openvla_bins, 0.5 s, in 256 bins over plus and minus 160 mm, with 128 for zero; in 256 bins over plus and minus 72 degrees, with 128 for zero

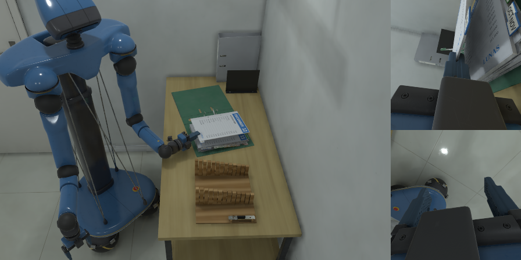R -533 547 1537, -1 74 67, -67 49 -55, 94. L 11 24 1899, 77 -42 48, 1 77 64, 2. Base. Camera 2155, 1 -74 -67

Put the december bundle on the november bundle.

128 128 128 128 128 128 255 127 131 130 128 127 127 0 128 128 128
